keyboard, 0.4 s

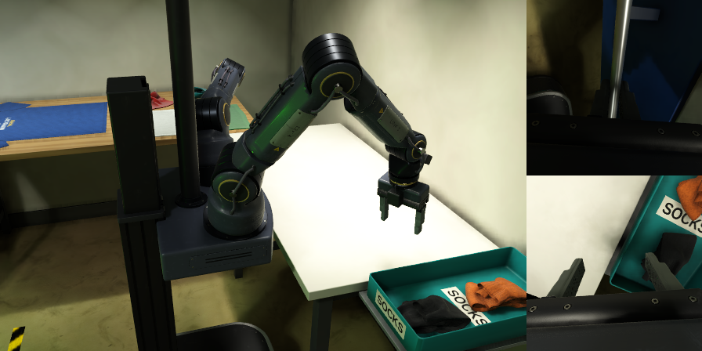R 346 606 974, 12 99 12, 72 -1 -70, 81. L -131 865 1650, 57 82 8, 79 -57 23, 12. Base. Camera 1568, 0 44 90, 100 -1 0

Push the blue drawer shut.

L> d1 w1 z19
